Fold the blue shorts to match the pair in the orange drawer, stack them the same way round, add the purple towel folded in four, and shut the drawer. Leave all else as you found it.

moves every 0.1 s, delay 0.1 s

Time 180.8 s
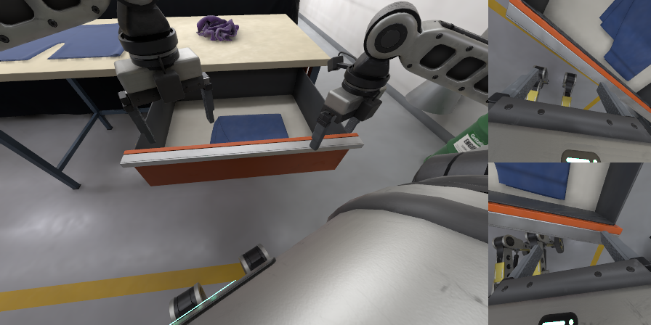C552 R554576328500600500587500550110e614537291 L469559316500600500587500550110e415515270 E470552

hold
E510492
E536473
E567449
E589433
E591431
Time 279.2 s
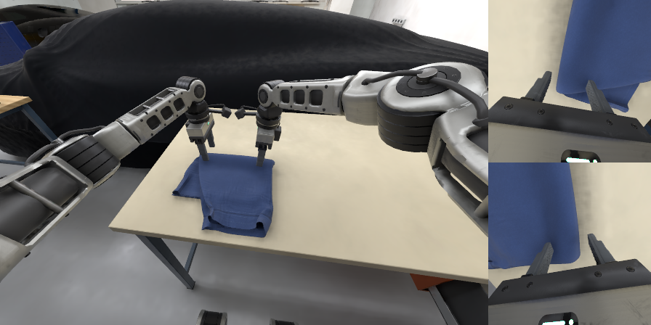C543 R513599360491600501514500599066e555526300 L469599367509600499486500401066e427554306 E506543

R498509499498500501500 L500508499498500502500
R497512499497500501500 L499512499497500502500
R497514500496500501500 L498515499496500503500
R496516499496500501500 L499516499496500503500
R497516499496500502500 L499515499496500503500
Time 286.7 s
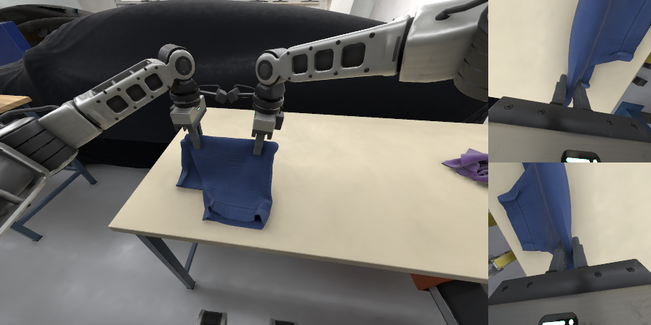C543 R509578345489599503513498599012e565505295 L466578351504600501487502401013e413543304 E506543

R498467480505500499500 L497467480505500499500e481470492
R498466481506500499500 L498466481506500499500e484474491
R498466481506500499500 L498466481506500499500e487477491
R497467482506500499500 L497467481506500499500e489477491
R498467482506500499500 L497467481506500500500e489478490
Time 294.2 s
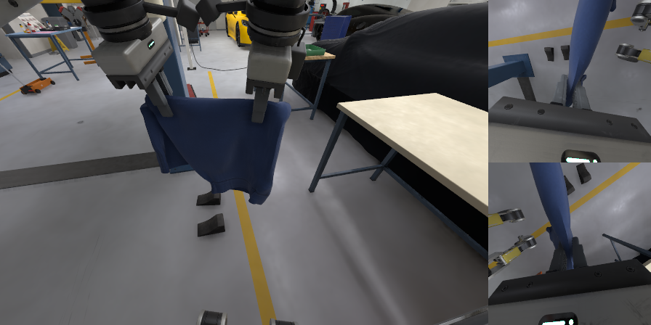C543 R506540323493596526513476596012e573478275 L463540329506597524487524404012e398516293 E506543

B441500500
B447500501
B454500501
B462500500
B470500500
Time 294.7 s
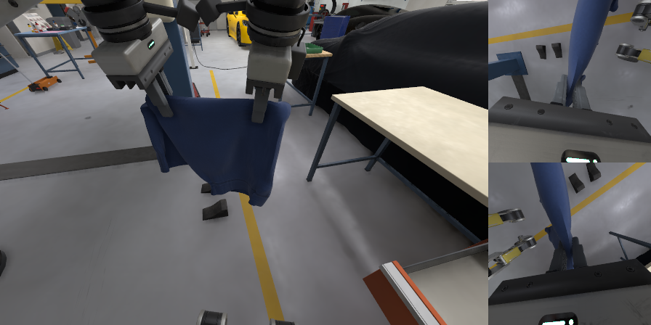C543 R506540323493596526513475596012e573478275 L463540329506597524487524404012e398516293 E506543

B479500500
B489500500
B497500498
B500500493
B500500486
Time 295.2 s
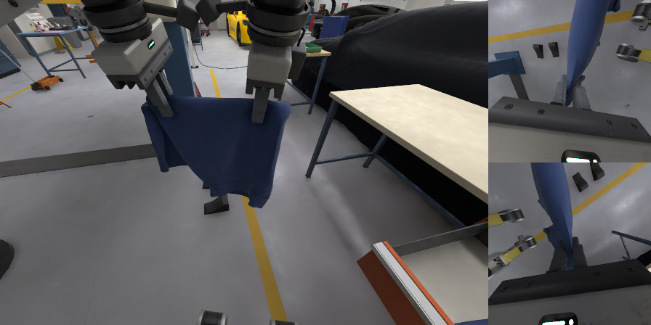C543 R506540323493596526513475596012e573478275 L463540329506597524487524404012e398516293 E506543

B500500477
B500500468
R501500500 B500500460
B500500454
L501499500 B499500447
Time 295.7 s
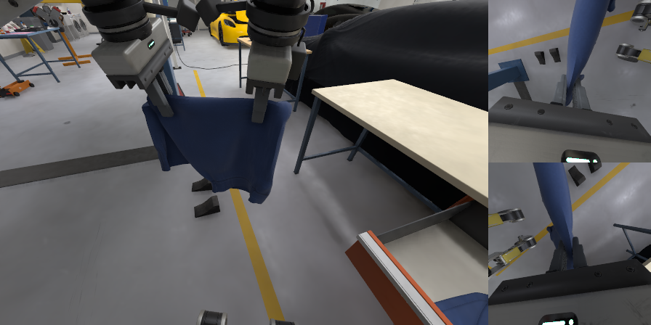C543 R506540323493596525513476596012e573478274 L463540329506597524487524404012e398516293 E506543

R501500500 B499500441
L501499500500501500500 B500500435
R501499500 B500500430
L500500500 B500500426
R501499499500501500500 B500500422
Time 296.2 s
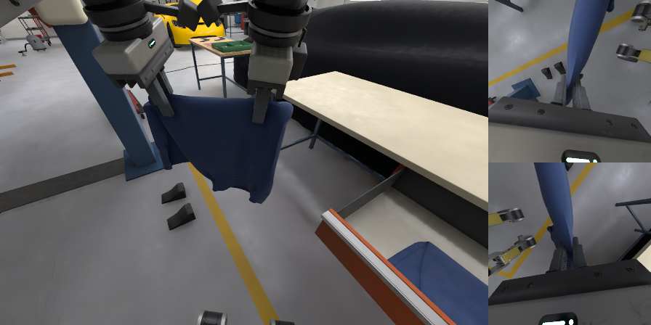C543 R506540323493596525512476596012e573478274 L464540329507597523487524404012e398516293 E506543

B500500420
B500500419
B500500418
B500500417
B500500418
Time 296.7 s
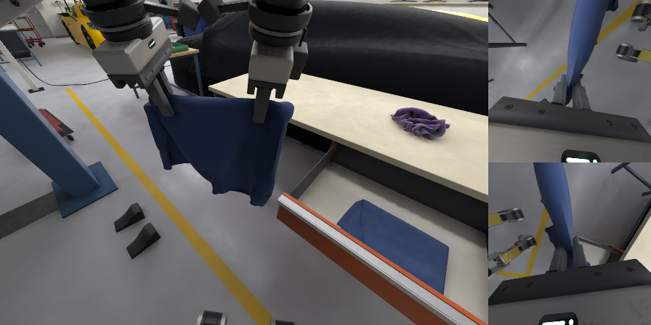C543 R506540323493596525513476596012e573478274 L464540329507597523487524404012e398516293 E506543

B500500420
B500500423
B500500427
B500500431
B500500436
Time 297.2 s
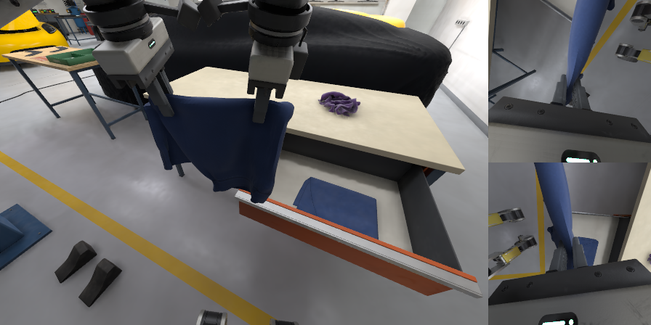C543 R506540323493596525513476596012e573478274 L463540329507597523487524404012e398516293 E506543

B500500441
B500500447
R499499500 B500500454
B500500462
L499500500 B500500470
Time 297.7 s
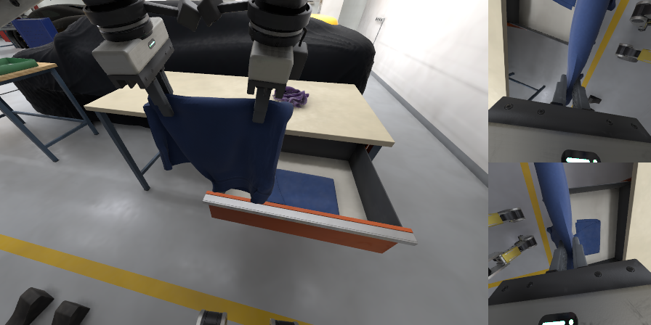C543 R506540323493596525513476596012e573478274 L463540329506597523487524404011e398516293 E506543

B500500478
R499500500 B500500486
L498500499 B501500493
B507500494
L500499500500500500500 B520500488
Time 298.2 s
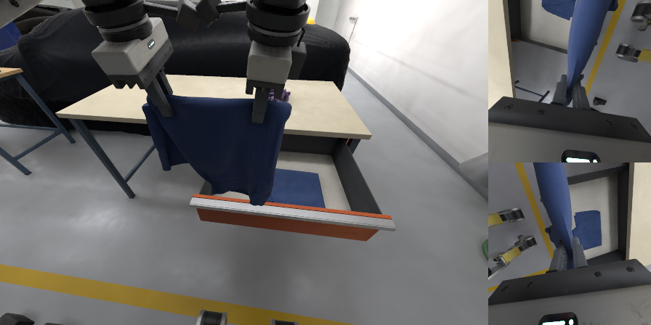C543 R506540323493596525513476596012e572478275 L463540329507597523487524404011e398516293 E506543

L501500502 B535500478
B548499470
L501501502 B556498466
B558498464
B555498465
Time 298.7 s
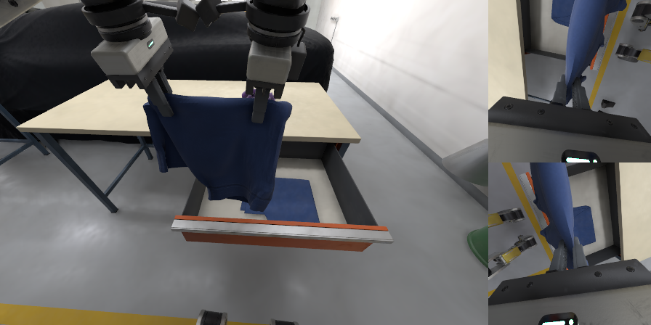C543 R506540323493596525513476596011e573478275 L463540329507597523487524404011e398516293 E506543

B548498469
B538499476
B524500485
L498499498
hold
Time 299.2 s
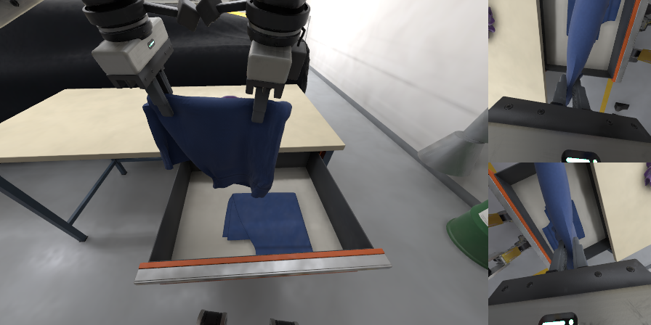C543 R506541323493597525513476596011e572478274 L463541329506597523487524404011e398516292 E506543

L499498497
hold
hold
hold
hold
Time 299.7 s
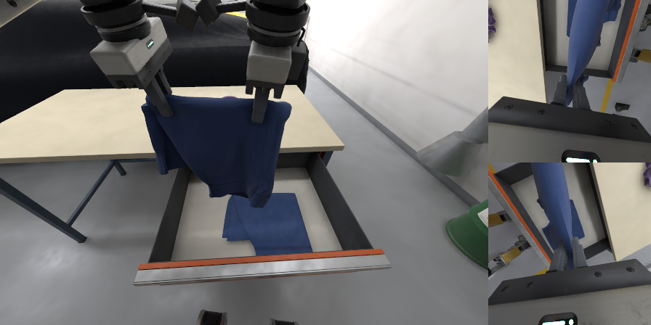C543 R506540323493596525513476596011e572478275 L463540329507597523487524404011e398516293 E506543

E497501
R500500500 E483509
E463519
E452524
E460520
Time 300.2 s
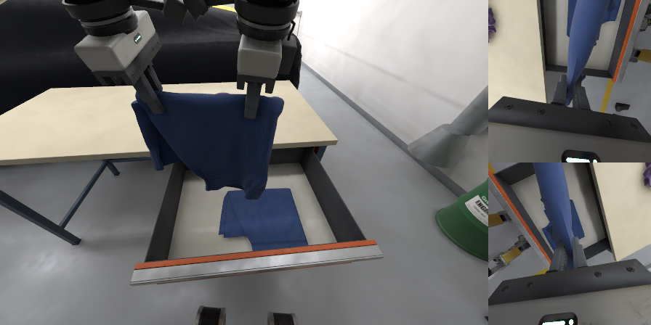C545 R500540324491596525507476597011e570478279 L457540327505597524493524403011e394516287 E502545

hold
hold
hold
hold
hold
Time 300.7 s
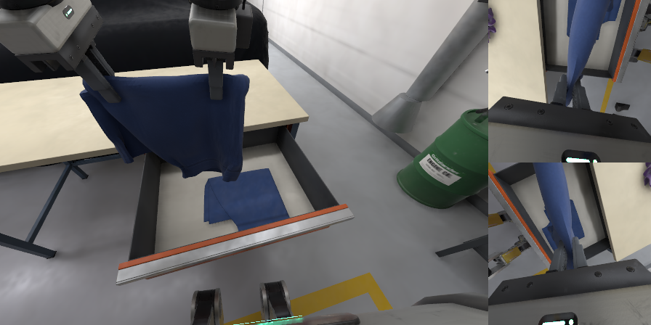C549 R487538324488596523494476597011e562476289 L444538321502597524507524403011e387514273 E494549

hold
hold
hold
hold
hold
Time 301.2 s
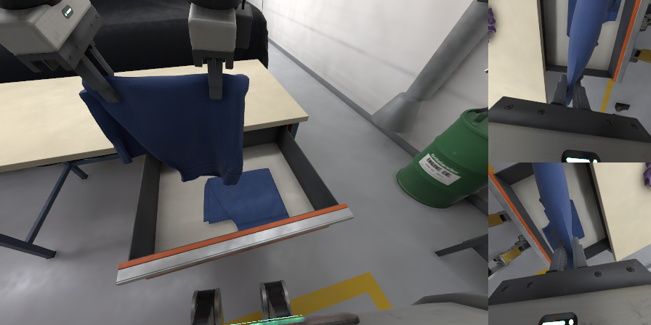C549 R487538324488596523494476597011e562476289 L444538321502597524507524403011e387514272 E494549

hold
hold
hold
hold
hold
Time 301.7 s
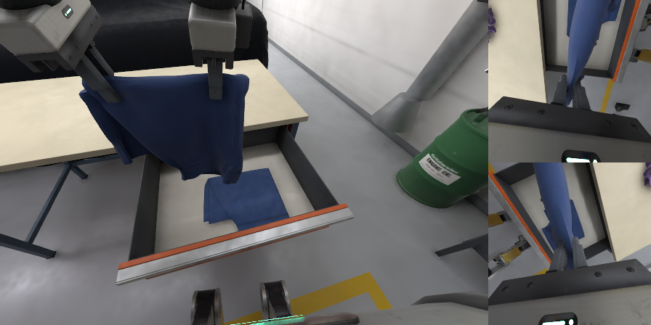C549 R487538324488596523494476597011e562476289 L444538321502597524507524403011e387514272 E494549

hold
hold
hold
hold
hold
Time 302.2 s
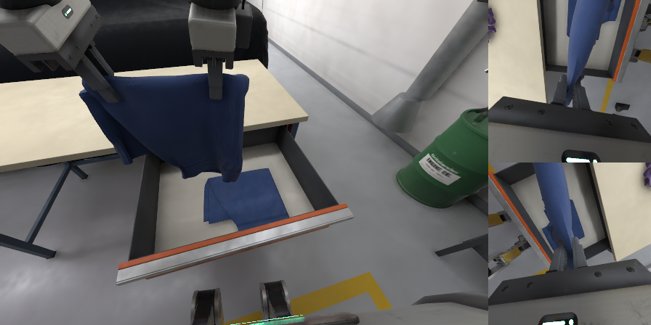C549 R487538324488596523494476597011e562476289 L444538321502597524507524403011e387514272 E494549

hold
hold
hold
hold
hold
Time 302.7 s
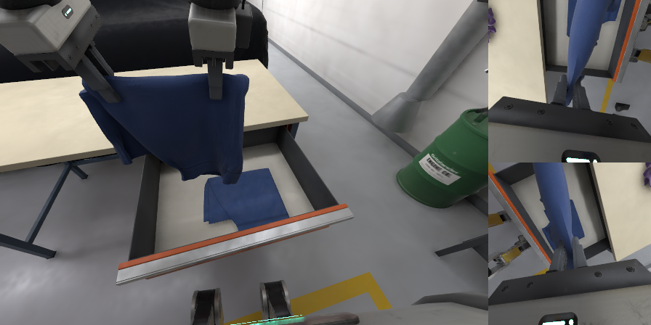C549 R487538324488596523494476597011e562476289 L444538321502597524507524403011e387514272 E494549

hold
hold
hold
hold
hold
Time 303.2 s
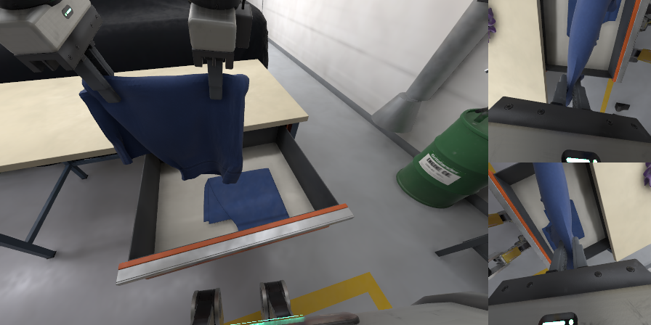C549 R487538324488596523494476597011e562476289 L444538321502597524507524403011e387514272 E494549

hold
hold
hold
hold
hold
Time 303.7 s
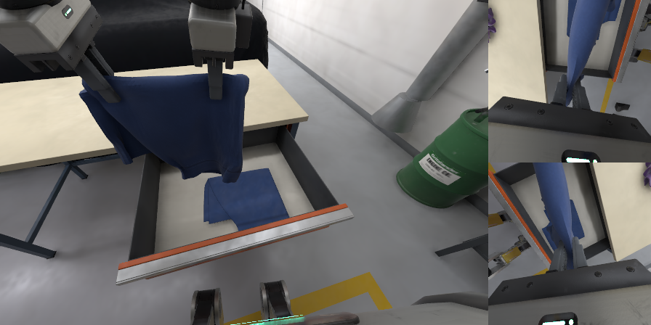C549 R487538324488596523494476597011e562476289 L444538321502597524507524403011e387514272 E494549

hold
hold
hold
hold
hold
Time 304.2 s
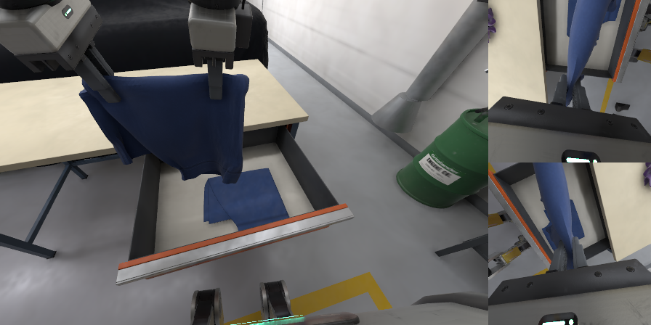C549 R487538324488596523494476597011e562476289 L444538321502597524507524403011e387514272 E494549

hold
hold
hold
hold
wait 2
R507500500500499500500 L507501498500499500500
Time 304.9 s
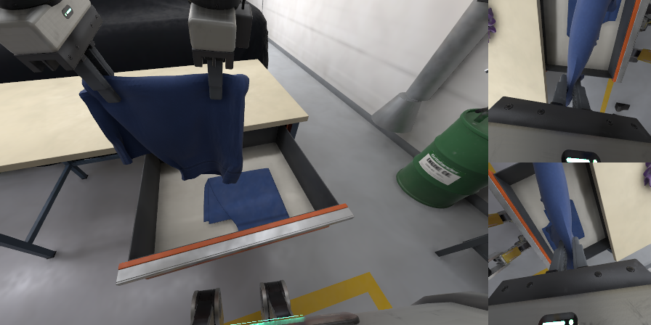C549 R487538324488596523494476597011e562476289 L444538321502597524507524403011e387514272 E494549

R515501499 L516502497e507491505
R524502499499498500500 L524502495499498500500e511487508
R529502499499497500500 L529502494499497500500e515488512
R531503499499496500500 L531503494499496500500e518491515
R531503499499496500500 L531504494499496500500e519493516
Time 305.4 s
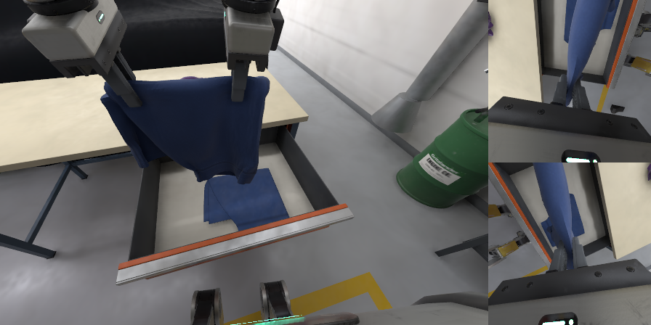C549 R498539324487597522489477597011e571478288 L455539319501597524511523403011e392510276 E494549

R530503499499496499500 L531503494499497500500e520493516
R530503499499497499500 L531503493499497500500
R531503499499497500500 L531503493499496500500
R531503500499496500500 L531504494499496500500
R531503499499496500500e526510489 L531504494500497499500
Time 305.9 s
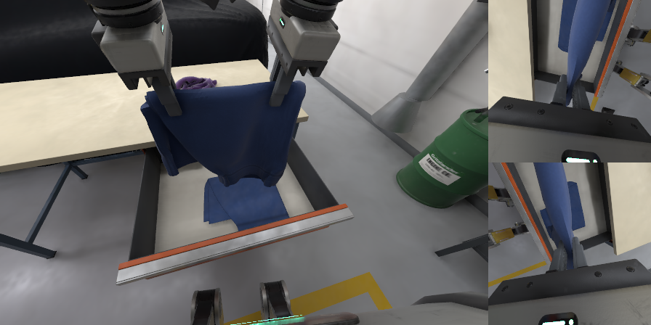C549 R514542323485597519482478596011e588483285 L472542315499598522518522404011e404506285 E494549

R529503499499497499500 L529503494500497499500
R523501499500498499500 L523502495499497500500
R516501500500498500500 L516501497
R508501500 L508501499
L502500499
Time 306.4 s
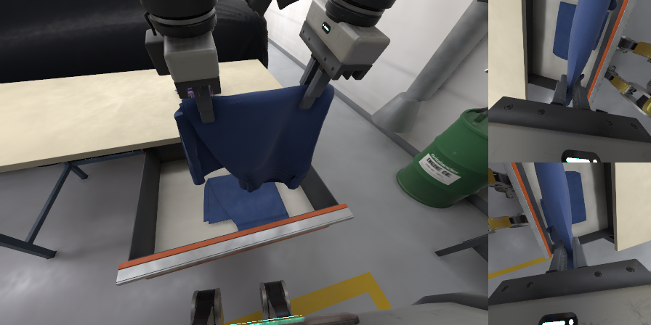C549 R527543323484597518477479595011e599488281 L485543313498598521523521405011e415504291 E494549

hold
hold
hold
hold
hold
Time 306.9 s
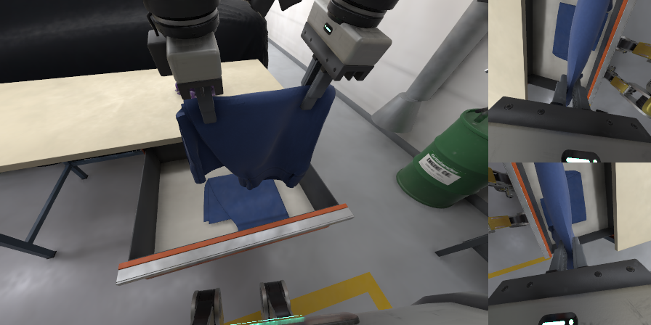C549 R527543323485597518477479595011e600488280 L485543313499598521523521405011e416504291 E494549

L499499499
hold
hold
hold
hold
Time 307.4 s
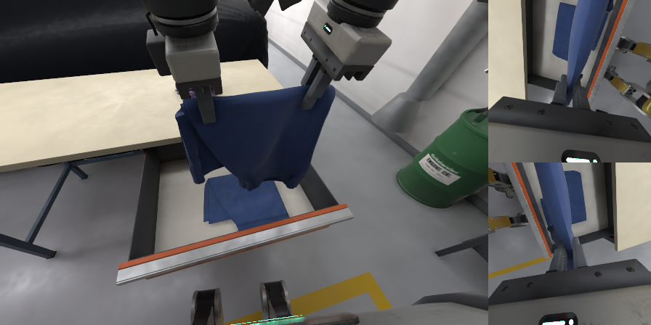C549 R527543323485597518477479595011e600488280 L485543313499598521523521405011e415504291 E494549

R501503500e499502499 L500503500e500501499
R501509500e499508499 L500509500e500507499
R500516500e499516500 L500516500e499515499
R500522500e500521501 L499522499e499521500
R500525500e500523502 L499526499e499523501
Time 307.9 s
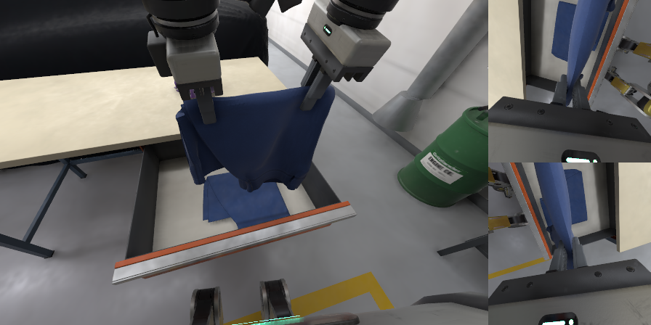C549 R527543323485597518477479595011e600487280 L485543313499598521523521405011e415502290 E494549

R501522500e500521501 L500523500e500521500
R501520499e500520500 L500520500e500520500
R500518499e500519500 L500519500e500520500
R500519500e499519500 L500519500e500519500
R500519500e499519500 L500519500e500519500
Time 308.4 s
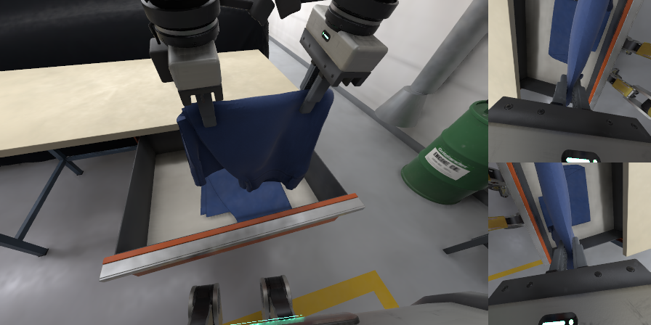C549 R527545323485597518477479595011e600488281 L485545313499598521523521405011e415503291 E494549

R500518500e499519500 L500518499e500519500
R500517500e499519500 L499518499e500519500
R501519500e500520500 L499519500e500519500
R501519500e500519500 L500519500e500519500
R501515500e499518499 L500515500e501517499
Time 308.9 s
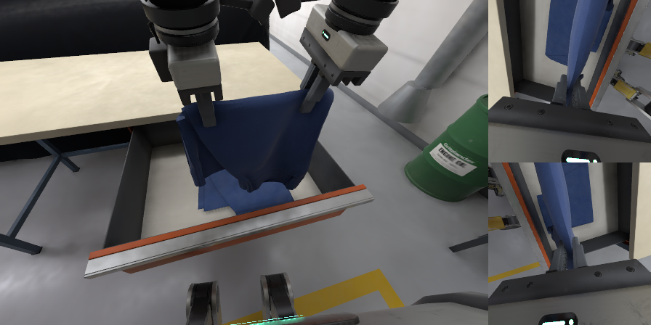C549 R527545323485597518477479595011e600488281 L485545313499598521523521405011e415503291 E494549

R500507500e499513498 L500508500e501511499
hold
hold
hold
hold
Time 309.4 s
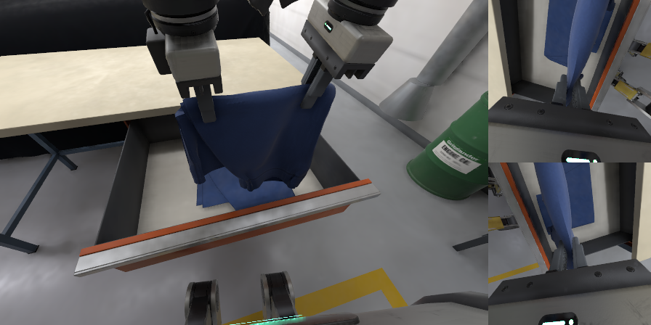C549 R527543323485597518477479595011e600488280 L485543313499598521523521405011e416503290 E494549

hold
hold
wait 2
R501505496499500500500 L500504496499499500500
R503510491498500499500 L501510492
R504515488498500499500 L503516488498500500500
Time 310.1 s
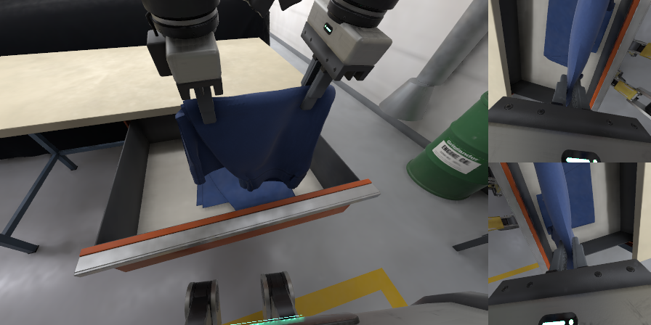C549 R527544322485597517477479595011e600488280 L485544312499598520523520405011e415503290 E494549

R504519486497500499500 L503519486497500499500
R504522485497500499500 L503522486497500499500
R504523487496500499500 L503523488496500499500
R503524492495500499500e499504505 L502524492495500500500
R501525496494500499500 L501525496495499499500
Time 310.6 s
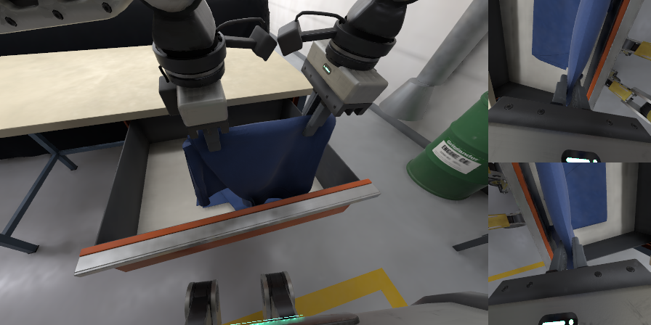C549 R529554315486598512476485596011e603492281 L486554306500599516524515404011e415509292 E494549

R500525499494500498500 L500526499494500499500
R500526501494500498500 L499526501493500498500
R499524505494500498500 L498524505493500498500
R498522510494501499500 L497522509494500498500
R497519514494501499500 L496520514495500499500
